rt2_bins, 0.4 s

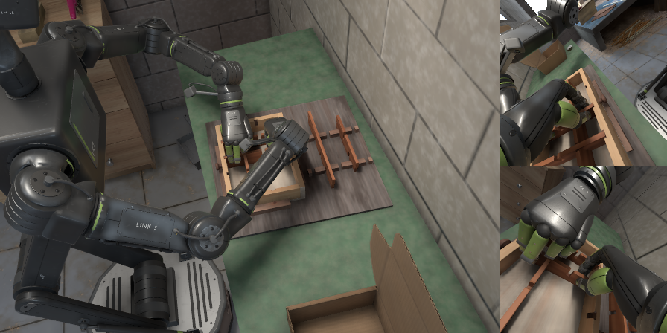R 494 74 57, -6 14 -99, 0 99 14, 1, tips 15 37 124, 22 53 125, 9 53 125, -10 43 56, -22 42 51. L 383 72 58, -7 -13 -99, 0 99 -13, 2, tips 14 -37 125, 21 -54 126, 5 -54 125, -10 -43 56, -22 -41 51. Base. Camera 389 -744 1021, 3 62 -78, 98 -17 -10

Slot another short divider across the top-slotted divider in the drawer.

0 128 128 131 128 128 128 255 125 104 138 130 140 133 130 137 133 128 128 128 128 128 128 129 128 132 128 128 128 255 124 152 138 129 114 134 128 118 133 128 128 128 128 128 128 128 128 128
